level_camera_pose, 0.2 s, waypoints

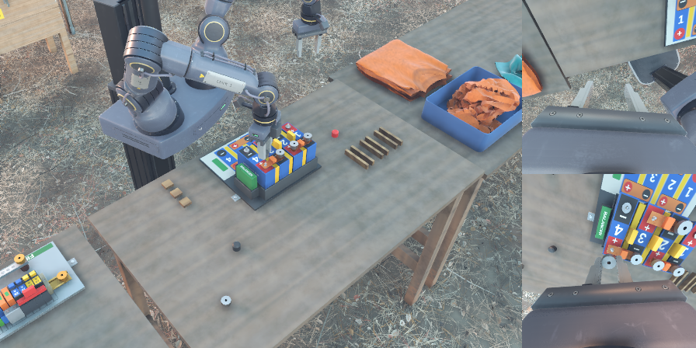R 12 1022 1072, 0 100 -1, 46 0 89, 25. L 167 997 1557, 0 100 0, -93 0 -36, 58. Base. Camera 1213, 0 72 69, 100 0 0
R503755518500600499546500589025 L542749639500600500407500464058 B500500500

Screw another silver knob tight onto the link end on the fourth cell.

R504759520500600500540500591000 L542749639500600500406500465058
